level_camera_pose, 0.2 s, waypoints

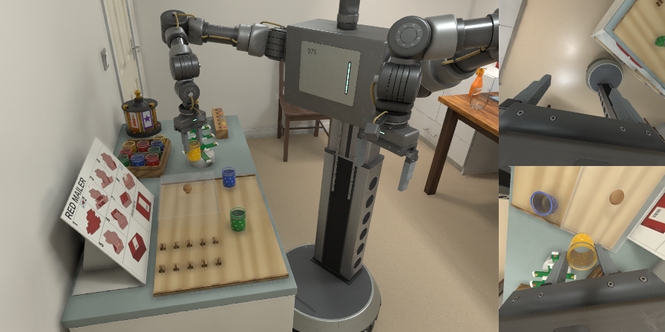R -213 623 1172, 0 100 0, -67 0 -74, 49. L 288 443 694, 0 100 0, -55 0 84, 110. Base. Camera 801, -1 52 85, 100 1 0
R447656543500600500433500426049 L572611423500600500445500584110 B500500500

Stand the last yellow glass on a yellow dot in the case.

R424656558500600500432500427043 L572611423500600500444500583110
